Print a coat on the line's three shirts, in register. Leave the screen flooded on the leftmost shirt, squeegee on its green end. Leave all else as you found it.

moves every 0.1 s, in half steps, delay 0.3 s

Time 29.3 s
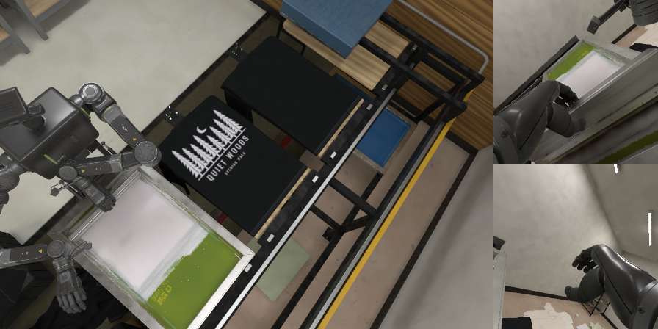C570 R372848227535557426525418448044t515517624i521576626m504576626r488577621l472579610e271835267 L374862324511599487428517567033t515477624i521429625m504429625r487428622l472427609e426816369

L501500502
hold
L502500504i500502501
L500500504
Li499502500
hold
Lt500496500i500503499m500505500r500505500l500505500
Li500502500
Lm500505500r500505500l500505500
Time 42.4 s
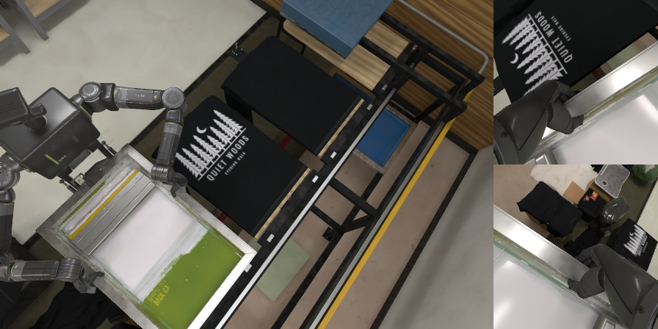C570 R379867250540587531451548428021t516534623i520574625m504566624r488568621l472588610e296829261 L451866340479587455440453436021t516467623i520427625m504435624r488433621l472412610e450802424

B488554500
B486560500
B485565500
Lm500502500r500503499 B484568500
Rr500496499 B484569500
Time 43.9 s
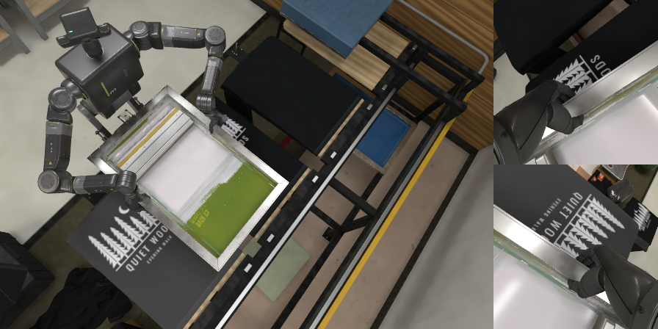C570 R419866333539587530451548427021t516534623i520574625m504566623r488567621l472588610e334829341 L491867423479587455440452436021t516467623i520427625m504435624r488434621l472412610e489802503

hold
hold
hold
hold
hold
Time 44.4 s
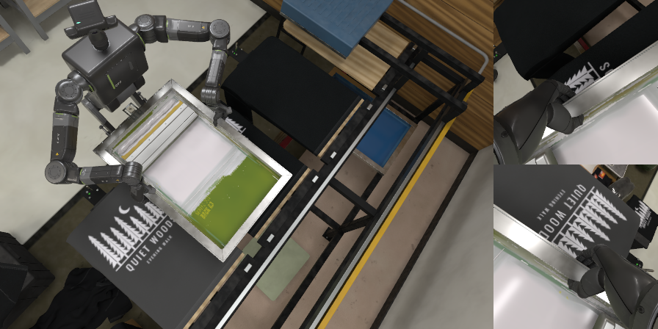C570 R422867340539587530451548427021t516534623i520574625m504566623r488567621l472588610e339829350 L495867430479587455440452436021t516467623i520427625m504435624r488434621l472412610e493802512

hold
hold
Rt500528487m500499500
hold
hold
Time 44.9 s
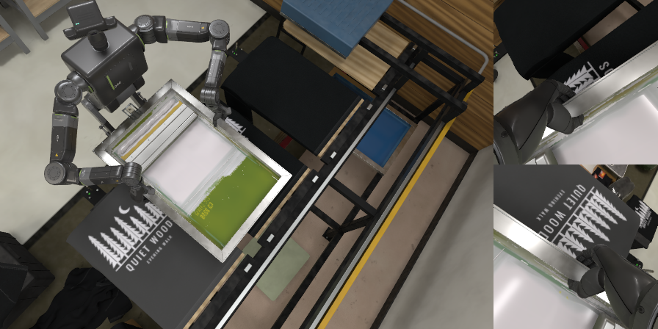C570 R422867340539587530451548427021t516534623i520574625m504566623r488567621l472588610e339829350 L494867430479587455440452436021t516467623i520427625m504435624r488434621l472412610e493802513

R532504519500500500500 L532504519500500500500
R568512535 L571512537
R600514550499498503500 L605516554501500502500t501474488r500503499
R612506550 L617510557
R612502550498500501500 L619504560502500499500e499504528
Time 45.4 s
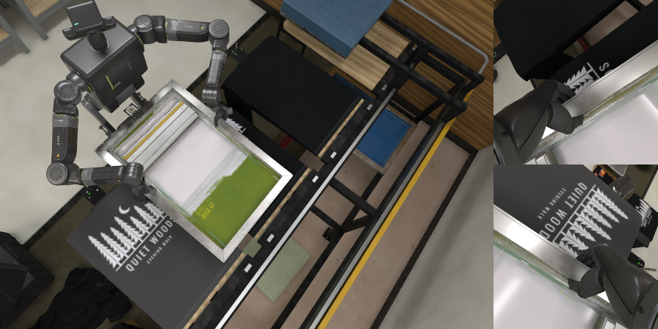C570 R426869341540586532450549428021t515535622i520575625m504567624r488568621l472588610e341830350 L498869431478587455440452436021t516466622i520426625m504434624r487433621l472412610e494803513

R606504549498500501500 L616502559e500500513
R595504543498500501500 L605502554501500497500e502506504
R578506534e585492537 L589506546502500499500e500510496
R545512517498500501500e552496527 L556510530e501512488
R513514500e521498514 L524512512e503510485
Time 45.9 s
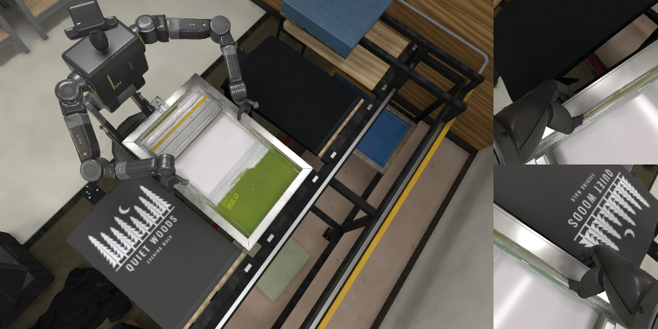C570 R455874354537587533450548428021t515535623i520574625m504567624r488567621l472588610e369835357 L527874444476587456441451436021t516466622i520426625m504434624r487434620l472412610e493806522

R493518490498500501500t501527488m500498500r501495498e505504504 L504514503504500498500e501510484
R491512487500500500500e504502503 L502506499e502508481
R495502487e506498503 L506500499501498497500e503506485
R500498487497500499500m500497499r500497499e508496503 L511496499498498496500e500504487
R501494488495500498500e507496501 L512494501e501502488
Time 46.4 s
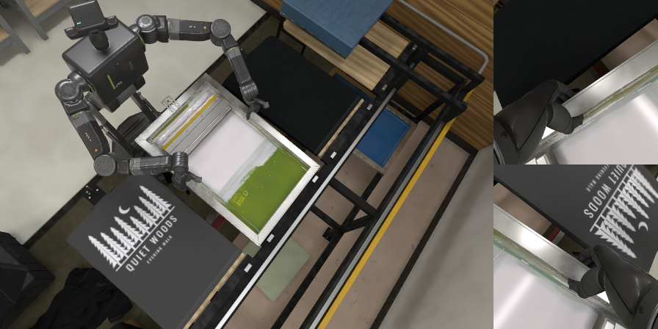C570 R465880359536587533449549429021t516534623i520574625m504567624r488567621l472588610e381835363 L536881448475587458442451435021t516466622i520426625m504434624r487433620l472412610e493809520

R499494489e504496500 L509492500499500494500e500500491
R494498489495500496500e499500498 L504494503499500494500e500502496
R491500491495500496500e495502498 L502496504496500493500e500502500
R492504493495500496500e495504498 L502500504496500493500e500504500
R492506493494500497500e495506498 L502504504e500506500
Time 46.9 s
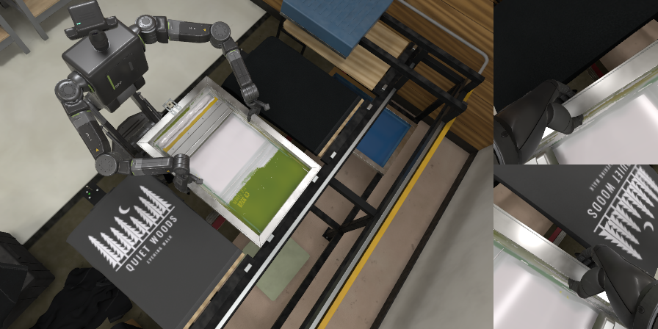C570 R466883357538587532450549428021t515534623i520574624m504566624r488567620l472588610e382836364 L538884447477587456441451435021t515466622i520426625m504434624r487433621l472412610e493811519

R492506493494500497500e492506497 L502504504498500492500e500506500
R492510493494498497500e493506499 L505508504498500492500e503508501
R495514494e493506499 L505514504e499508498
R495504494e497502499 L505502504e499504498
Re499498498 Le501500497
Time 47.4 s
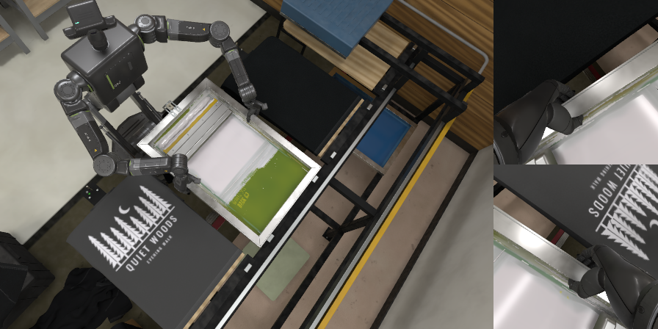C570 R466886357541586530452549427021t515534623i520574624m504566624r488567620l472588610e380838364 L538886447480586454439452437021t515467622i520427625m504435624r487434620l472412610e493812520

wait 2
R496492500500500500500 L498490501500500500500
hold
L499490503
hold
R496490500500500500500 L497490504500500500500
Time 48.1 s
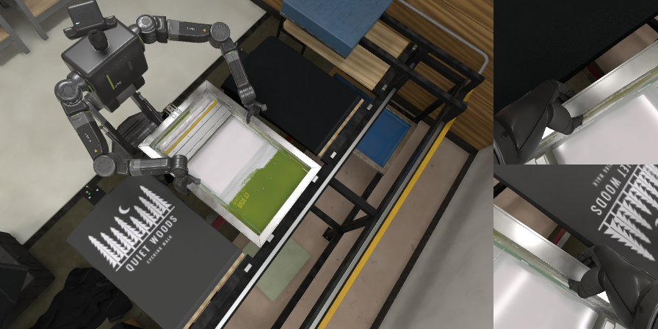C570 R466889357542586530452549427021t515535623i520574624m504566624r488567620l472588610e379840364 L538889447480586453440451437020t515466622i520427624m504435624r487434620l472412610e493814520

hold
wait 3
R496496502t501515495i500489499m500499500r500498500 L496496502t501485495i500509499m500502499r500502500
Rt500501500i500499500m500499500r500499500l500501500 Lt500499500i500501500m500501500r500501500
Rt500499500i500501500m500501500r500501500 Lt500501500i500499500m500499500r500499500l500499500
Rt500499500m500502500r500502500l500502499 L497496499t500501500i500499500m500498500r500498500l500498499
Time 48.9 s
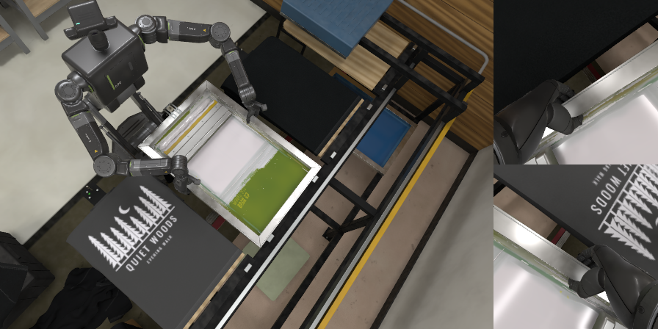C570 R466889357542585530452549428020t515535623i520574624m504566624r488567620l472588610e379840364 L538889447480586453440451437020t515466622i520427624m504435624r487434620l472412610e493814520

Rt500499500i500501500m500502500r500502500l500502499 Lt500501500i500499500m500497500r500497500l500498499
Rt500498500i500501500m500503500r500502500l500503499 Lt500502500i500498500m500497500r500497500l500496499
Rt500487501i500507500m500509500r500507500l500506498 Lt500513500i500492500m500490500r500494500l500495498
R497498499t500480501i500514500m500514500r500510501l500510496 Lt500519501i500485500m500486501r500487501l500490496
Rt500483501i501514500m500511501r500512501 Li501488500m500488501r500488501
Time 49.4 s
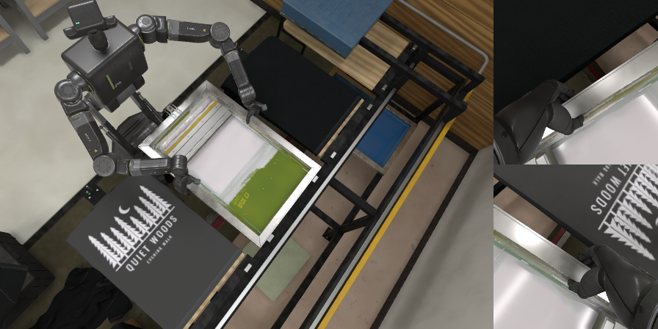C570 R466889357542585530452549427026t515532623i520578625m504569625r488570621l472589609e379840364 L538889447480586453440451437026t515469623i520424625m504433624r487431621l473413610e493814520

Rt500490500i501505500 Lt500509501i501496500
Ri500497500l500501500 Li500503500r500497500l499495498
Rt500498500i500494500r500501500l500498501 Lt500502500i500505500l499497499
Ri500495500l500497501 Lt500501500i500505500l499499500
Ri500495500l500497502 Ll500502501
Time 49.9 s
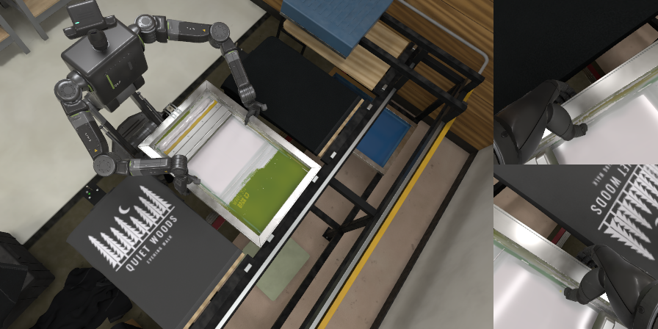C570 R466889357542586530452549427060t515513624i521592625m504583625r488583622l472600605e379840364 L538889447480586453440451437059t515488624i521410625m504418625r487417622l473405607e493814520

Rl500497501 Ll500503501
Rl500496502 Ll500504502
R496498497498500501500l500496502 L499496503501500497500l500503501
R492496493493500504500l500496502 L503496505505500493500l500504501
R492490493486502507500l500496501 L505490506511498487500l500504501
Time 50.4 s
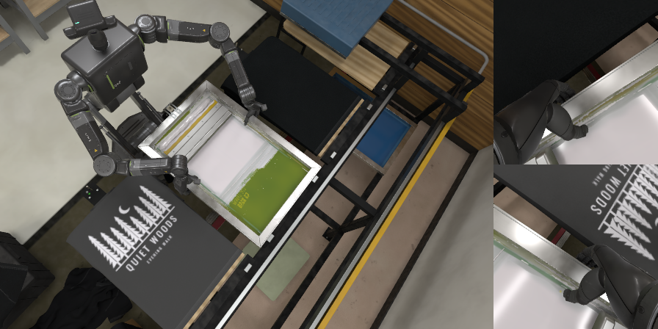C570 R466889357542586530452549427058t515511624i521584625m504583625r488584622l472596606e379840364 L538889447480586453440451437058t515490624i521416625m504417625r487417622l472404607e493814520

R493482495480504513500 L503480505519496484500l500503501
R494462501474506520500l500497500 L497462504524496481500l500503501
R495438507472506524500l500497500 L491436500528494476500l500504501
R497432511474502520500 L484432499526496480500
R494456510484492513500 L478452496515504490500
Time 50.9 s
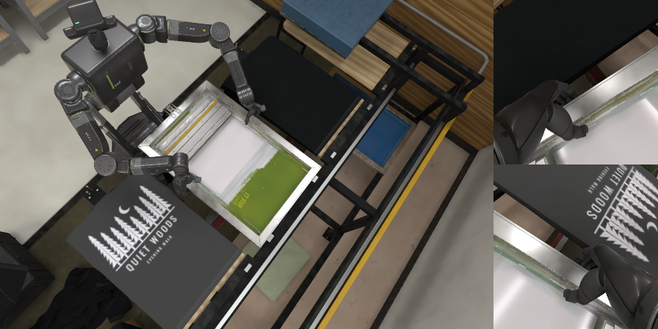C570 R465887355536591520448537423058t515511624i521584625m504583625r488584622l472589609e383837365 L539887449489591461437463432058t515490624i521416625m504417625r487416622l472411609e493811517

R492480511490478507500 L467474492506516499500e500478500
R491486514493464508500 L451474483502530504500e501480506
R490482519491452509500 L432468477504540507500
R488480524490444512500e480482479 L420464476506548508500
R488478524490440512500e476476476 L416460473506552508500
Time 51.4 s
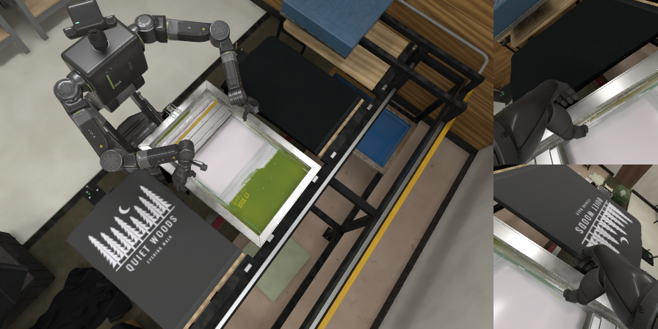C570 R464877357524597506448518416058t515511624i521584625m504583626r488584622l472586609e387832366 L535876449498597475432480429058t515490624i521416625m504417625r487416622l472414609e494806515

R488480524490440512500e477478478 L416462472505554509500
R488482524490440512500e476480481 L416462472505556509500
R489480526490440512500 L416462472505556509500
R490480528493442513500 L415460470506556511500
R489486535500444513500 L413464471507556510500
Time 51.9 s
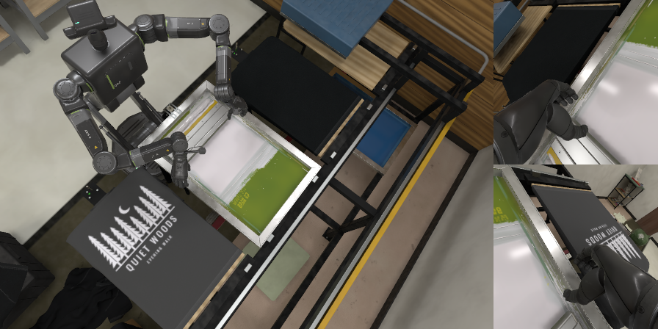C570 R461872363509599506497506400058t515511624i521584625m504583626r488584622l472586609e381826360 L514867442481597484409477466058t515490624i521416625m504417625r487416622l472414609e493799519

R492488540510448515500 L416462472506556508500
R495492547521450518500e495494496 L416462472505554509500e497478477
R497496555527452522500e504490500 L416462472506554511500e497476472
R497500560532454522500 L413462471505554509500
R498504557531458520500 L416462472505550509500
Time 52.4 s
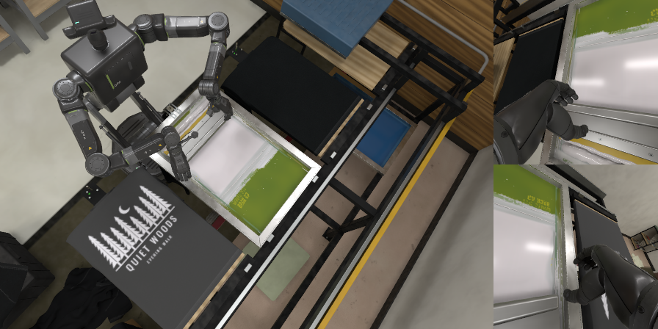C570 R458869371496600506541507409058t515511624i521584625m504583626r488584622l472586609e378823357 L494859436471596500405471508058t515490624i521416625m504417625r487416622l472414609e493796516

R496516549525464518500 L422466475505546506500
R496526536518472513500 L435472479505538506500
R499528521511484508500 L454480485503526505500
R498522510 L471486492500514504500
R497510504
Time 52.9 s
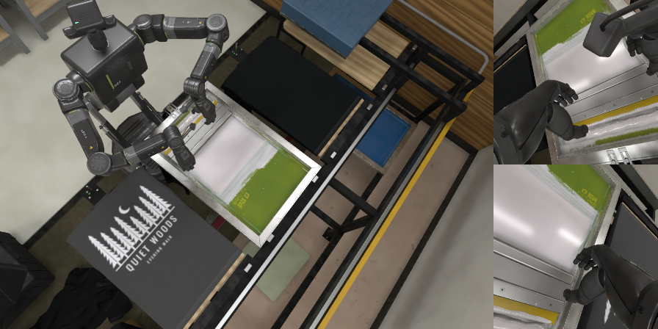C570 R457870386472593524568537437058t515511624i521584625m504583626r488584622l472586609e380823359 L473850429469593519420463548058t515490624i521416625m504417625r487416622l472414610e492791508

R496502502500500500500
L498500501500500500500
hold
hold
hold
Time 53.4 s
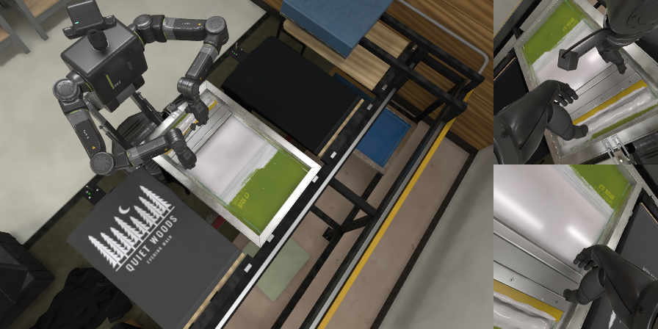C570 R457875388467591526571542444058t515511624i521584625m504583626r488584622l472586609e381826360 L466847428469592524428461557058t515490624i521416625m504417625r487416622l472414610e491790505

R497498499
hold
R497498499
hold
hold
R503514501t500502500i500497500m500498500r500498500l500496500 L501496502t500498500i500503500m500502500r500502500l500501500
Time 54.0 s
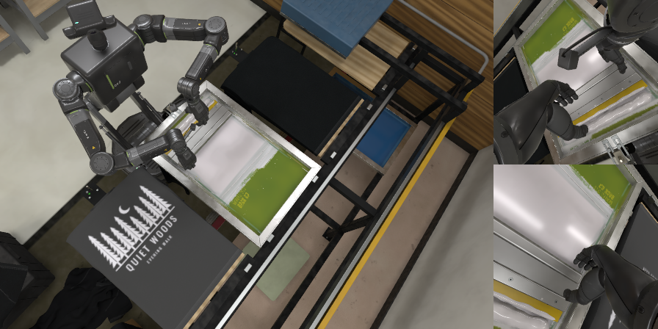C570 R456875388467591526571542444058t515511624i521584625m504583626r488584622l472586609e381826360 L466847427469592524428461557058t515490624i521416625m504417625r487416622l472414610e491790505

R506530499500498500500t500505500i500495500m500495500r500495500l500494500 L503496501t500495500m500501500r500503500l500504500
R505538502i500495500m500495500l500494500 L503498501t501484499i500508500m500504499
R503536501t500504500i500495500m500495500r500495500l500496500 L503498501t500497500i500502500m500501500
R501528502t500499500i500500501m500499500r500496500 L501498502500498500500t500503500m500501500
R500516500t500509499i500496500m500497499 L501498502
R498506501t500501500i500498500m500498500
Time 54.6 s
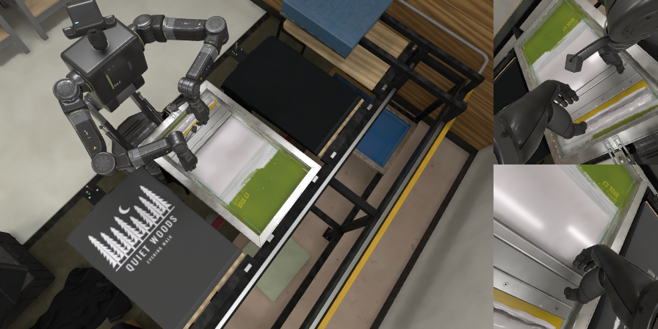C570 R458882388466590526571543444048t515515624i521578625m504578626r488579622l472579609e382829361 L467847427469592524428461557043t516480624i521422625m504420625r487419622l472418610e491790505

Rt500506500i500496500m500497500
Rt500499500i500501500m500500501
Rt500499500
Rt500501500i500498500m500497500r500497500l500496500
Rt500504500i500496500m500494499r500495500l500494500
Rr500494500l500494500
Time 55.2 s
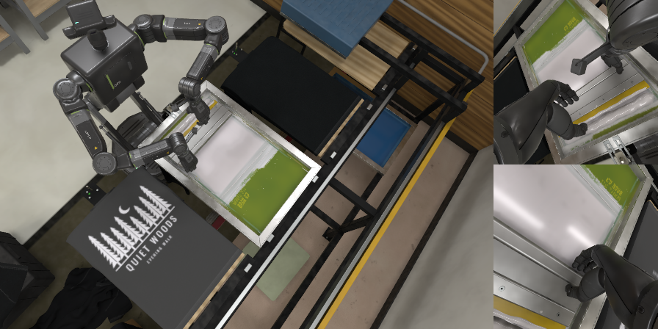C570 R458884388467591526572542444039t515520624i521573625m504575626r488576622l472578609e381830361 L467847428469592524427461556051t515486624i521421625m504420625r487419622l472418610e491790505

Rt500499500i500496500m500495500r500494500l500494500
Rt500499500i500501500m500501500r500494500l500495500
Rt501513498i500495499m500498499
Rt502527493i500488497m500494498
Rt503535488i500483495m500491497r500494498
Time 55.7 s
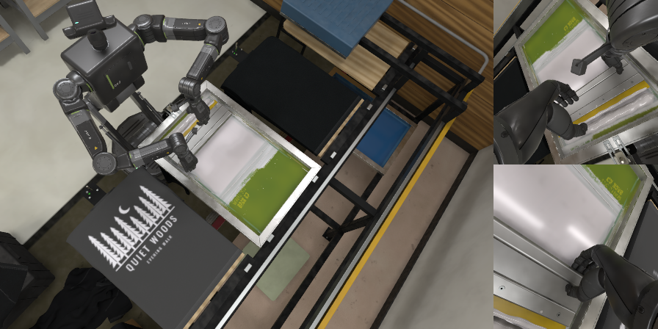C570 R458884388466591526571542444034t515520624i521569625m504569625r488569622l472570609e381830362 L467847428469592524427461556051t515486624i521421625m504420625r487419622l472418610e491790505

Rr500493498
Rt503534488i499482495m500489497l501497500
Rr501493498
hold
Rt503533488i500484495m501491497
Rt503528491i500487496m501493497r500495499
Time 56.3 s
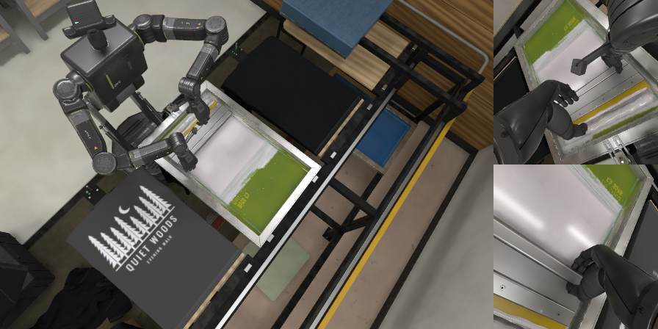C570 R458884388466591526572542445029t515524624i521567625m504568625r487566622l472566609e381830361 L467847428469592524427461556051t515486624i521421625m504420625r487419622l472418610e491790505

R495500503495500496500t502521494i500488497m500493498r500497499l500499500
R492496506489500488500t502521494i499488497m500493499l500497500
R488486508484500477500t502522493i499487497e476494483
R485474510478500471500t502524492i499485496m501491498l500497500
R482462514476500467500t503525491i499484495m500490497l500497500 L496498502
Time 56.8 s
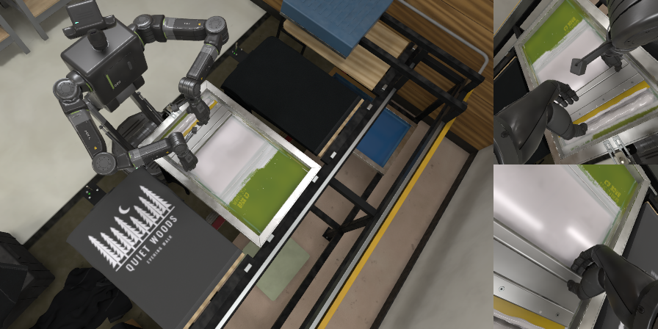C570 R458883388470593523573538443020t515530623i521565625m504565625r488564621l473564609e380830361 L467847428469592524427461556051t515486624i521421625m504420625r487419622l472418610e491790505

R481456515474500466500t502527490i499483494m500489496
R478456518473500465500t503529488i500483494l500498500
R478456518473500465500
R474460520474500466500t503532487i500483494
R473464521474500466500e489502497
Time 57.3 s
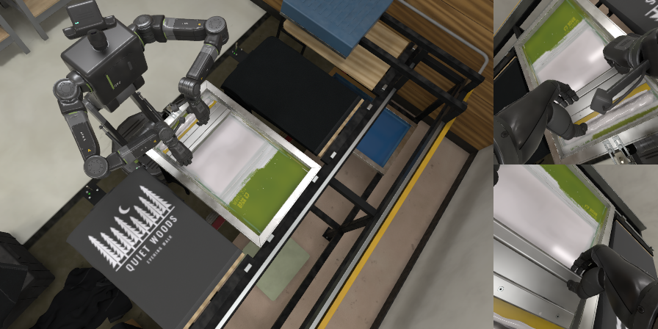C570 R455876390495600504579507439019t515530624i520564625m504564625r488563621l473560609e374829357 L467847428469592524427461556051t515486624i521421625m504420625r487419622l472418610e491790505

R469468523474500466500t503534486i498482494m501489496r500498500e493506499 L498500501
R468468525473500465500t503534484i498481493e496512502
R466474526474500466500e501518506
R465476527474500466500e505520509
R463480528473500465500t503534485i500481493r500497499e509524513
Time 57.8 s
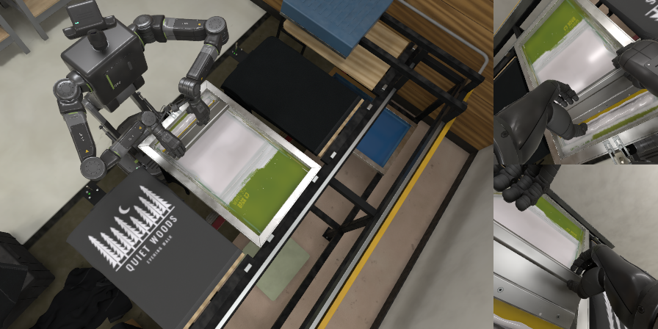C570 R450867394525595481575468442019t515530624i521563625m504564626r488563621l473559609e370830355 L467847428469592524427461556051t515486624i521421625m504420625r487419622l472418610e491790505

R463484528473500465500e508530516 L496500502
R464488530473500465500e502548521 L496510505
R464490530474500466500e489562526 L494522505e500504500
R466494526476500472500e482562525 L490534507
R474498520482500478500e479550520 L488536508
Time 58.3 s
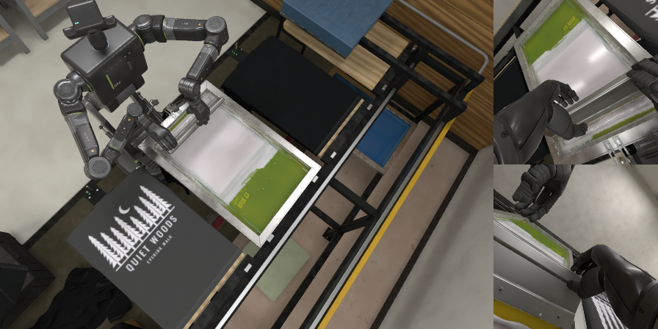C570 R442862400552576460560435453019t515529624i520563625m504563626r487563621l473559609e371836358 L467848428469592524427461556051t515486624i521421625m504420625r487419622l472418610e491790505

R486500512489500488500e486530512 L492526506
hold
hold
hold
R498500501 L488542508t500497500i500502500m500503500r500503500l500502500
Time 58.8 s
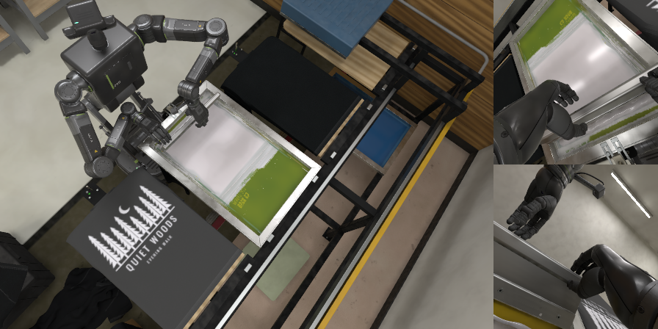C570 R436860405565557450545418464019t515530624i520563625m504564626r487563621l473559609e367848363 L465855429469592524427461556051t515486624i521421625m504420625r487419622l472418610e492793505

L478584518t500495500i500505500m500505500r500505500l500504500
L470604525m500505500r500505500
L473594521t500496500i500504500m500505500r500505500l500504500e503544496
L479568516t500496500i500504500m500505500r500505500l501504500
L487538509i500504500m500505500r500505500l501504500
L494514505t500502500i500504500m500505500r500505500l500504500
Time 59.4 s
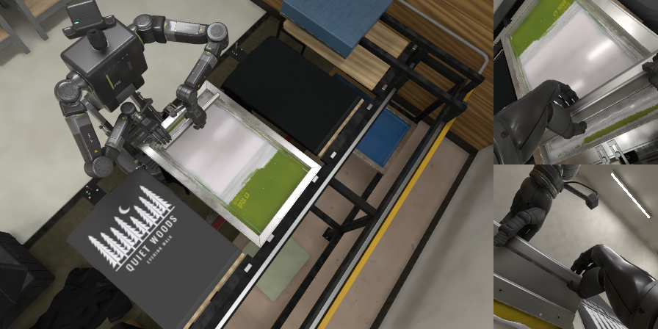C570 R436860405565558450545418464019t515530624i520563625m504564626r487563621l473559609e367849364 L462869432469592524427461556043t515482624i521425625m504424625r487424622l472421610e493800505

L496510505i500504500m500505500r500505500l500504500
Li500504500m500505500r500505500l500504500
Rt503534484m500488494r501498500 Li500504500m500505500r500505500l501505500
Li500504500m500505500r500505500l501505500
Li500504500m501500500r500506500l501505500
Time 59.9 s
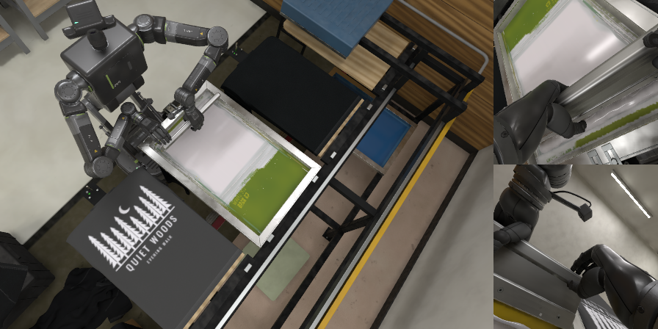C570 R436860405565558450545418464019t515530624i520563625m504564626r487563621l473559609e367849363 L460878433470592524427462557035t515483624i521431625m504433625r487432622l472429610e493804504

L494508505i500504500r500501500l500505500
Li500504500l500505500
Lt500492499i500502499m500502499r500503499
Lt501479496i500508497m500506498r501504498
Lt502468491i499515494m500509497r501506498
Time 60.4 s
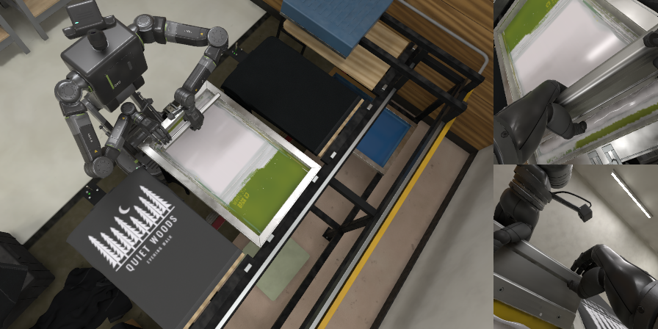C570 R436860405564558450546418464019t515530624i520564626m503564626r488564622l473559609e367849364 L460878433470593524427462557032t515483624i521436625m504435625r487437622l472436610e493804504

Lt503471490i499517493m500510496r501507498
R498496501500500500500 Lt503473491r500507498
hold
hold
Lr501507497
